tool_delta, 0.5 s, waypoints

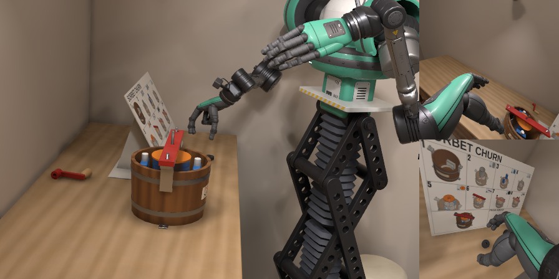R 18 514 1759, -15 97 -19, -75 2 66, 68, tips 15 5 125, 24 88 126, 6 89 125, -10 40 66, -22 39 60. L 172 158 1186, -58 63 51, 70 6 71, 96, tips 15 12 123, 21 -106 124, 4 -106 125, -13 -107 122, -28 -104 102. Base. Camera 645, 2 29 96, 100 -8 0

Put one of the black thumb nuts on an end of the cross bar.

R379548542495474524501t500500500i500500500m500500500r500500499l500500499 L500500500 B500500500
